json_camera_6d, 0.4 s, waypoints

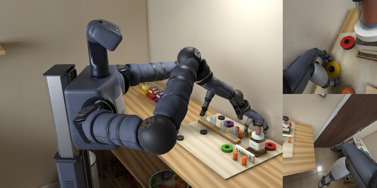R 263 64 1021, 5 92 39, 99 0 -13, 96, tips 15 -12 123, 21 106 124, 4 106 125, -13 107 122, -28 104 102. L 581 201 1575, 5 92 39, -98 -3 20, 58, tips 16 -9 125, 24 -82 125, 6 -83 125, -10 -40 66, -22 -39 59. Base. Camera 857, -5 -92 -39
{"right": {"position": [0.263, 0.064, 1.021], "rotation": [0.119, -0.391, 0.913, 0.991, -0.003, -0.131], "gripper": 0.096, "thumb": [0.015, -0.012, 0.123], "index": [0.021, 0.106, 0.124], "middle": [0.004, 0.106, 0.125], "ring": [-0.013, 0.107, 0.122], "little": [-0.028, 0.104, 0.102]}, "left": {"position": [0.581, 0.201, 1.575], "rotation": [-0.200, 0.390, -0.899, -0.978, -0.030, 0.205], "gripper": 0.058, "thumb": [0.016, -0.009, 0.125], "index": [0.024, -0.082, 0.125], "middle": [0.006, -0.083, 0.125], "ring": [-0.010, -0.040, 0.066], "little": [-0.022, -0.039, 0.059]}, "base": [0.000, 0.000, 0.000]}

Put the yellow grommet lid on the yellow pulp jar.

{"right": {"position": [0.263, 0.064, 1.021], "rotation": [0.119, -0.391, 0.913, 0.991, -0.004, -0.131], "gripper": 0.096, "thumb": [0.015, -0.012, 0.123], "index": [0.021, 0.106, 0.124], "middle": [0.004, 0.106, 0.125], "ring": [-0.013, 0.107, 0.122], "little": [-0.028, 0.104, 0.102]}, "left": {"position": [0.581, 0.209, 1.579], "rotation": [-0.200, 0.391, -0.899, -0.978, -0.029, 0.205], "gripper": 0.036, "thumb": [0.015, -0.015, 0.125], "index": [0.024, -0.075, 0.125], "middle": [0.007, -0.076, 0.125], "ring": [-0.010, -0.040, 0.065], "little": [-0.021, -0.040, 0.059]}, "base": [0.000, 0.000, 0.000]}
